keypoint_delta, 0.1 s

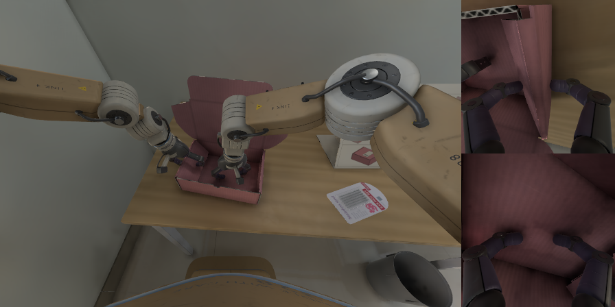R 1 502 321, -5 99 13, -97 -2 -23, 41, tips 0 -29 129, 0 28 130. L -140 469 348, 31 94 15, -93 26 25, 37, tips 0 24 129, 0 -29 129. Base. Head 0 49. Camera 503, 0 76 65, 100 0 0

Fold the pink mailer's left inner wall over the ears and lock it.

R501513500510501501484498495t500494507i500507504 L510513483475487538470505541t500499500i500504500 B500500500 E500500
